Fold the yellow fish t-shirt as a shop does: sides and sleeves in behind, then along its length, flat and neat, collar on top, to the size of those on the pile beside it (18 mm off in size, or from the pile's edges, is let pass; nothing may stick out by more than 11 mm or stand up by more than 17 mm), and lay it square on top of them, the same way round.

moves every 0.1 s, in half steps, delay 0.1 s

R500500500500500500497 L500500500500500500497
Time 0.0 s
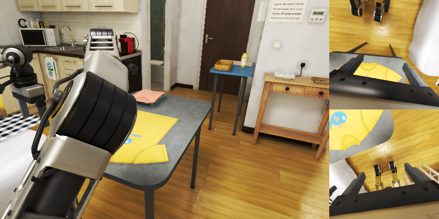C524 R464565377500600500585500447110e480524308 L393579404500600500415500553110e324537385

R501504497500504500500 L502502499500496500500
R501508493500510500495 L503506496500490500495
R500512491500514500500 L504508494500486500500
R501514488500516500495 L503510492500484500495e500510509
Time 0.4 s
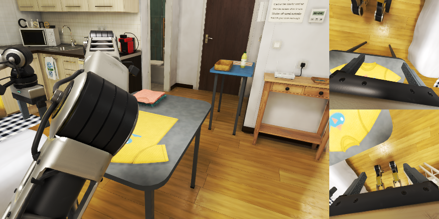C524 R464567376500600500581500442104e480524307 L393580404500600500412500547104e324537385

R502518486500520500500 L504512491500480500500e499514512
R501520484500522500495 L504514491500478500495e500506504
R500522482500524500500 L504514491500476500500e501498497
R502522481500528500494 L506516490500472500494
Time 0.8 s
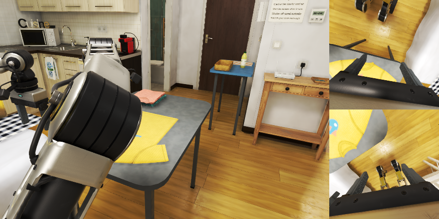C524 R464572372500600500569500427088e482523303 L394583401500600500405500530088e324538386

R502526481500530500500 L508516489500470500500
R501528479500530500494e520502483 L507518487500470500494e502508508
R503528479500532500500e528510484 L507518487500468500500e501512511
R503530479501534502493e529512485 L507520487500466500493e502504504
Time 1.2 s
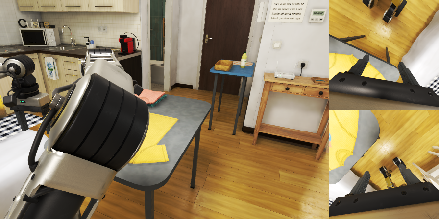C524 R465578368500600500549500413075e486523299 L396587399500600500400500506075e325539387

R502530477500534500500e522508482 L508520485500466500500e502496499
R502530474500536500493e518504482 L508520485499464498493e503500501
R502532474500536500500e517504480 L507522487499464498500e504502503
R501532475500536500493e521512485 L509522487500464500493
